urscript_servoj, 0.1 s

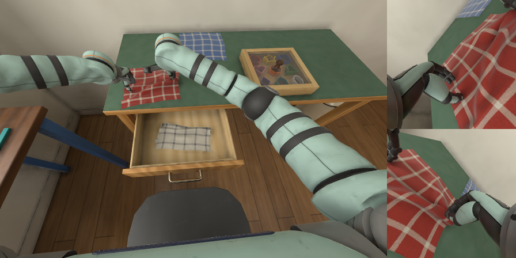R joints 81 14 -49 69 58 -100 90, 643 38 840, 0 -1 -100, 100 0 0, 0, tips 11 41 101, 17 39 102, 4 46 104. L joints 95 63 -97 95 66 -54 90, 637 220 814, 4 0 -100, -100 1 -4, 35, tips 12 -15 105, 17 -62 105, 4 -63 105. Torso joints 164. Base. Head -5 50. Camera 185 -6 1256, 45 -6 -89, -9 -100 2
servoj([1.4135, 0.2509, -0.8630, 1.1980, 1.0154, -1.7415, 1.5698]) # right
rq_move(255) # right
set_thumb([0.011, 0.041, 0.101]) # right
set_index([0.017, 0.039, 0.102]) # right
set_middle([0.004, 0.046, 0.104]) # right
servoj([1.6667, 1.0998, -1.6904, 1.6590, 1.1550, -0.9419, 1.5668]) # left
rq_move(144) # left
set_thumb([0.012, -0.015, 0.105]) # left
set_index([0.017, -0.062, 0.105]) # left
set_middle([0.004, -0.063, 0.105]) # left
set_torso([0.164])
set_base([0.000, 0.000, 0.0000])
set_head([-0.0877, 0.8716])

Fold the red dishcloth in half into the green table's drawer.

servoj([1.4151, 0.2500, -0.8629, 1.1950, 1.0155, -1.7407, 1.5686]) # right
set_thumb([0.016, 0.059, 0.091]) # right
set_index([0.016, 0.029, 0.096]) # right
set_middle([0.004, 0.037, 0.100]) # right
servoj([1.6598, 1.0984, -1.6895, 1.6576, 1.1376, -0.9383, 1.5762]) # left
rq_move(160) # left
set_thumb([0.013, -0.020, 0.104]) # left
set_index([0.017, -0.060, 0.105]) # left
set_middle([0.004, -0.062, 0.105]) # left
set_base([0.000, 0.000, -0.0001])
